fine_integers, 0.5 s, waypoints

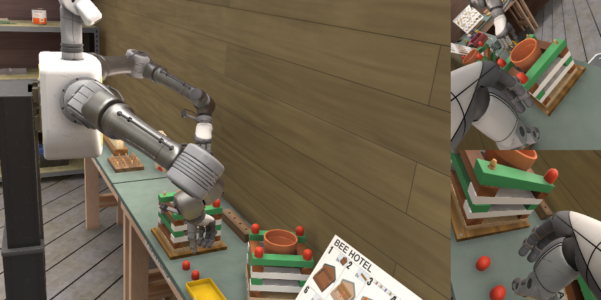R 411 -217 108, 0 1 -100, 72 69 0, 34, tips 15 26 134, 25 76 135, 6 76 135, -11 76 131. L 545 227 234, 0 0 -100, 26 97 0, 31, tips 15 -27 134, 25 -74 135, 7 -74 136, -12 -74 132. Camera -37 -1546 926, 34 88 -33, 94 -34 7
41066,-21734,10849,-12346,-28817,-55,3413,1451,2570,13377,2478,7631,13518,600,7576,13483,-1112,7638,13100,54525,22695,23352,4119,31131,-57,3056,1473,-2735,13435,2492,-7397,13544,669,-7426,13566,-1158,-7439,13150

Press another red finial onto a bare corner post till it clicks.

39870,-23528,5869,-12069,-28958,-83,3394,1466,2563,13376,2476,7635,13516,599,7580,13479,-1110,7641,13097,54550,22677,23350,4124,31132,-60,3053,1438,-2662,13419,2489,-7401,13542,672,-7422,13569,-1154,-7361,13148
